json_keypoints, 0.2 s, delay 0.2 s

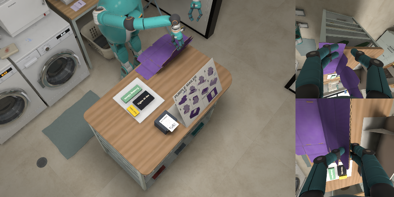R 620 -42 1143, 21 -2 -98, 98 1 21, 0, tips 0 -8 144, 12 7 147, -12 7 146. L 471 372 1012, 31 -35 -88, 94 21 25, 30, tips 0 24 145, 12 -23 147, -12 -23 147. Base. Camera 1315 -1040 2575, -35 34 -87, 74 68 -4
{"right": {"points": [594.9, -40.4, 1260.7, 610.7, -42.3, 1141.3, 630.2, -42.2, 1145.6], "thumb": [0.0, -7.7, 144.3], "index": [11.5, 7.0, 147.0], "middle": [-11.5, 7.0, 146.4]}, "left": {"points": [433.0, 413.5, 1117.8, 494.2, 377.2, 1018.0, 447.4, 366.6, 1005.5], "thumb": [0.0, 23.9, 145.4], "index": [11.5, -23.1, 146.9], "middle": [-11.5, -22.7, 146.8]}, "base": [0.0, 0.0, 0.000]}

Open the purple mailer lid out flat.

{"right": {"points": [597.0, -39.4, 1259.6, 612.9, -41.1, 1140.3, 632.4, -41.0, 1144.6], "thumb": [0.0, 11.2, 133.8], "index": [11.5, -10.4, 138.4], "middle": [-11.5, -6.6, 139.8]}, "left": {"points": [425.0, 374.0, 1119.0, 489.5, 340.9, 1018.9, 433.5, 338.6, 1000.9], "thumb": [0.0, 31.9, 145.4], "index": [11.5, -31.1, 146.9], "middle": [-11.5, -31.2, 146.8]}, "base": [0.0, -0.2, 0.000]}
